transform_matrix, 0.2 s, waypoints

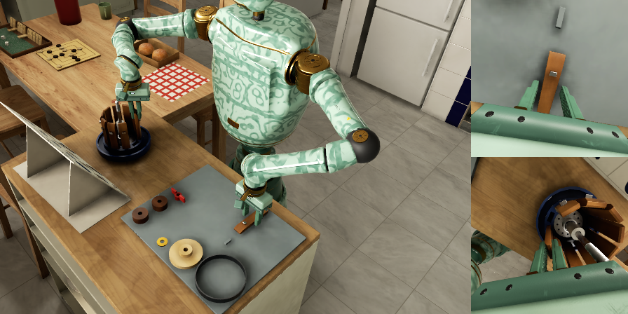R 417 -225 143, 1 1 -100, 77 -63 0, 11. L 377 323 30, 0 0 -100, 0 -100 0, 43. Base. Camera 1035 870 1033, -54 -52 -66, -71 70 4
right matrix: 0.634 0.773 0.006 0.417 0.773 -0.634 0.006 -0.225 0.009 0.001 -1.000 0.143; gripper: 0.011
left matrix: 1.000 -0.003 0.001 0.377 -0.003 -1.000 -0.001 0.323 0.001 0.001 -1.000 0.030; gripper: 0.043
base: 0.000 0.000 0.000

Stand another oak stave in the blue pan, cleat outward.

right matrix: 0.642 0.767 0.000 0.417 0.767 -0.642 0.003 -0.225 0.002 -0.002 -1.000 0.137; gripper: 0.000
left matrix: 1.000 0.007 0.008 0.377 0.007 -1.000 -0.003 0.323 0.008 0.003 -1.000 0.026
base: 0.000 -0.001 0.000
